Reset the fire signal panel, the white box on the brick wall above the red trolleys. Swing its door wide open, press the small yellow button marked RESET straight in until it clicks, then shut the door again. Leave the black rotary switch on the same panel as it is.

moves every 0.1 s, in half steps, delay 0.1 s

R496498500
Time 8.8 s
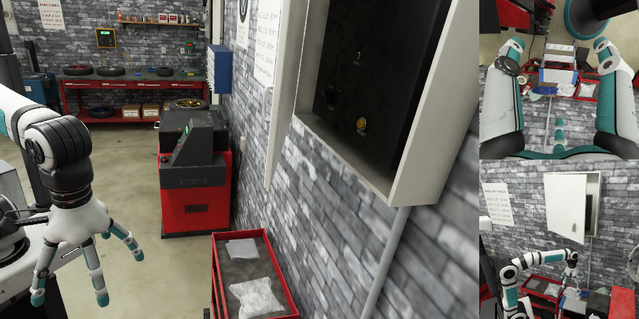C526 R433606356500600500556500583158t500410647i585472647m553573647r447573647l415472647e345536406

R506500496500502496500
R520500493503504490500
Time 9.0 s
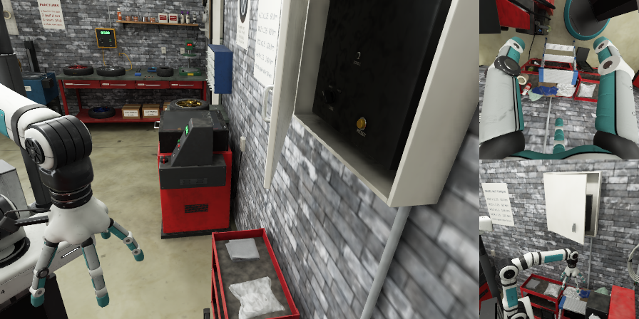C526 R433606356500600500556500583158t500410647i585472647m553573647r447573647l415472647e345536406

R537500488505506486500
R549500485509508484500
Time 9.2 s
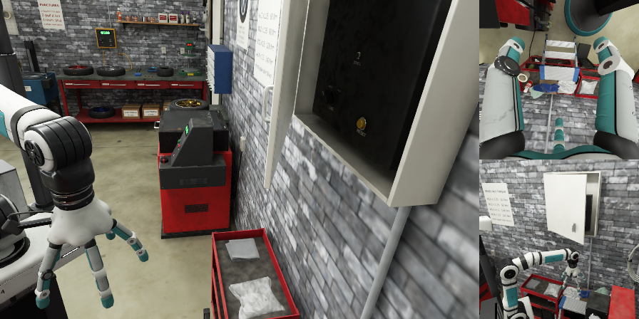C526 R436606355504600501557497582158t500410647i585472647m553573647r447573647l415472647e345536405

R559498483511510483500
R569496482513512483500
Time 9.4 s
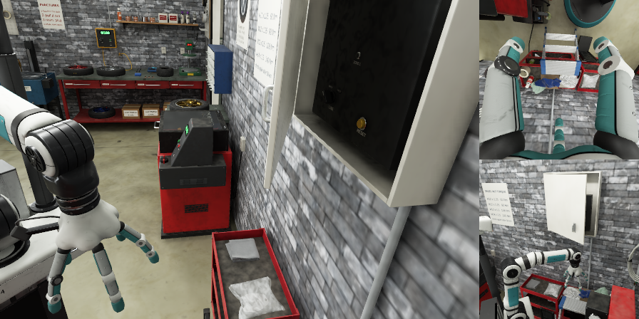C526 R443606354510599505560490580158t500410647i585472647m553573647r447573647l415472647e348536403

R577494482517514483500
R581494481519514481500
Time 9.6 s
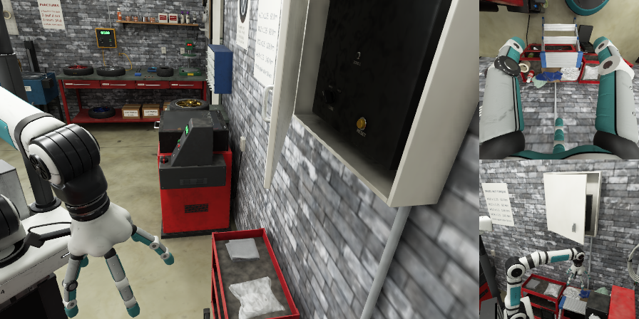C526 R451606352516598509563483576158t500410647i585472647m553573647r447573647l415472647e353537400

R585492479519512481500
R589490481521512481500
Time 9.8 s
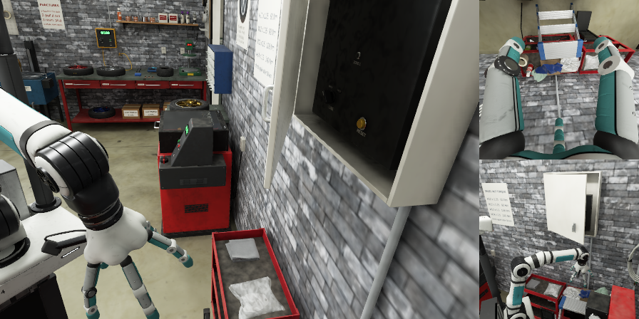C526 R460605350523596515565473571158t500410647i585472647m553573647r447573647l415472647e359538396

R591488481521514481500
R591486481523514479500
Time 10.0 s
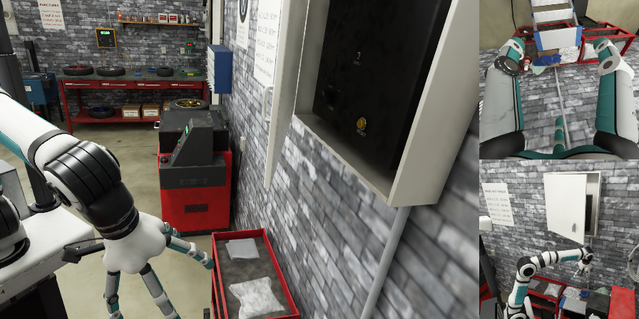C526 R471604348530593522566464566158t500410647i585472647m553573647r447573647l415472647e365541392

R593484483523514479500
R593482485523512479500
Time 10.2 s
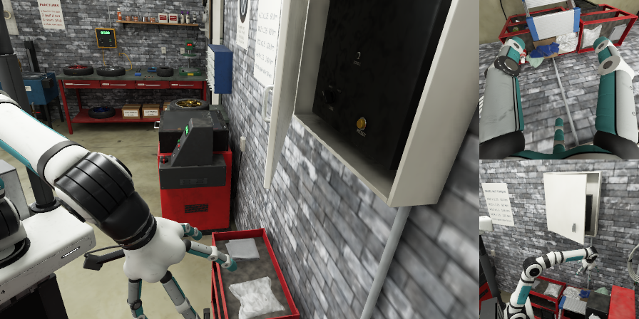C526 R481602347537589528567454559158t500410647i585472647m553573647r447573647l415472647e372544387

R591480489523512479500
R589478491525510477500
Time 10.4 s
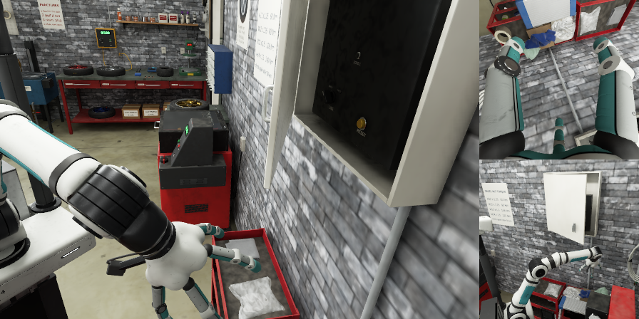C526 R492601345544584533566445552158t500410647i585472647m553573647r447573647l415472647e378548383

R584474495525510477500
R580472499523510479500
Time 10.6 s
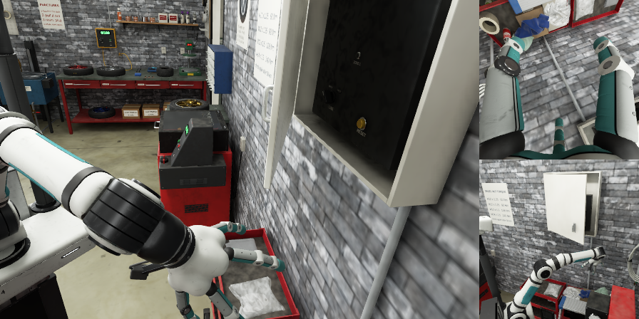C526 R502598345551577539563436544158t500410647i586472647m553573647r447573647l415472647e384552379

R576468506523508479500
R571464512521506479500
